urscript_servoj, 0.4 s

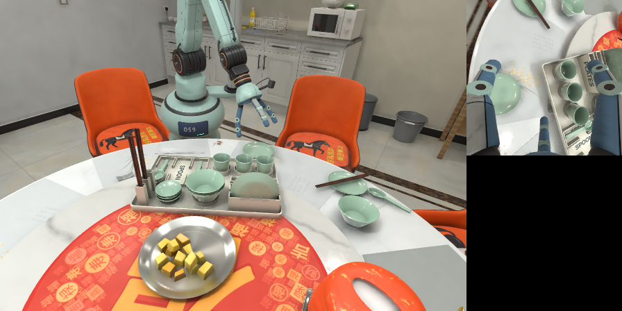R joints -28 6 133 11 -4 68, 396 238 170, 49 32 -81, 59 -81 4, 142, tips 0 -82 146, 71 41 146, -71 41 146. Torso joints 205. Base. Camera 1200 28 569, -83 12 -54, 13 99 2
servoj([-0.4931, 0.0994, 2.3232, 0.1947, -0.0635, 1.1855])
rq_move(0)
set_thumb([0.000, -0.082, 0.146])
set_index([0.071, 0.041, 0.146])
set_middle([-0.071, 0.041, 0.146])
set_torso([0.205])
set_base([0.000, 0.000, 0.0000])

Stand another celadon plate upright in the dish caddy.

servoj([-0.6149, 0.1835, 2.2176, -0.0994, 0.3510, 1.4713])
set_thumb([0.000, -0.083, 0.146])
set_base([0.000, 0.000, 0.0001])
